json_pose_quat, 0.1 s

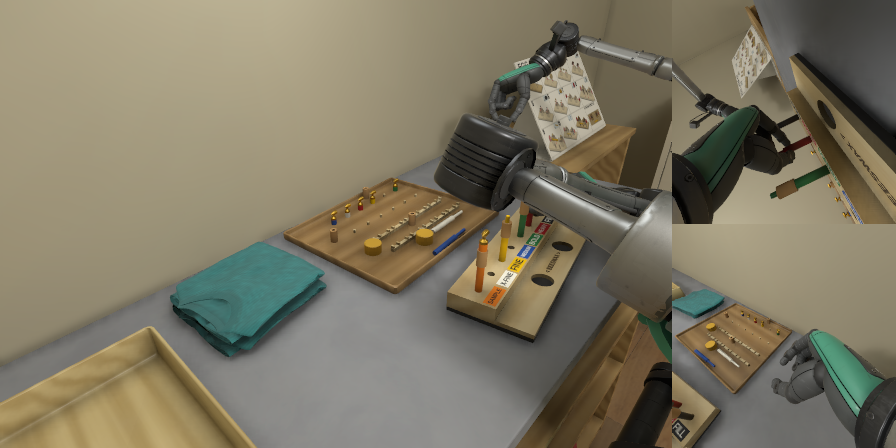R 609 -343 192, -20 54 -82, 94 34 0, 13, tips 15 27 124, 16 67 125, 6 43 74, -10 40 66, -21 39 60. L 426 -152 84, 94 18 -30, -17 98 3, 1, tips 16 -34 124, 16 -56 126, 7 -43 68, -10 -41 61, -21 -40 55. Base. Camera 121 638 489, 66 -58 -48, -68 -73 -7
{"right": {"position": [0.609, -0.343, 0.192], "rotation": [0.249, -0.546, -0.781, -0.173], "gripper": 0.013, "thumb": [0.015, 0.027, 0.124], "index": [0.016, 0.067, 0.125], "middle": [0.006, 0.043, 0.074], "ring": [-0.010, 0.040, 0.066], "little": [-0.021, 0.039, 0.060]}, "left": {"position": [0.426, -0.152, 0.084], "rotation": [0.588, -0.060, 0.804, 0.066], "gripper": 0.001, "thumb": [0.016, -0.034, 0.124], "index": [0.016, -0.056, 0.126], "middle": [0.007, -0.043, 0.068], "ring": [-0.010, -0.041, 0.061], "little": [-0.021, -0.040, 0.055]}, "base": [0.000, 0.000, 0.000]}

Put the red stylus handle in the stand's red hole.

{"right": {"thumb": [0.016, 0.027, 0.124], "index": [0.015, 0.066, 0.125], "ring": [-0.010, 0.040, 0.065], "little": [-0.021, 0.039, 0.059]}, "left": {"gripper": 0.000, "thumb": [0.016, -0.035, 0.124], "index": [0.016, -0.054, 0.126]}}
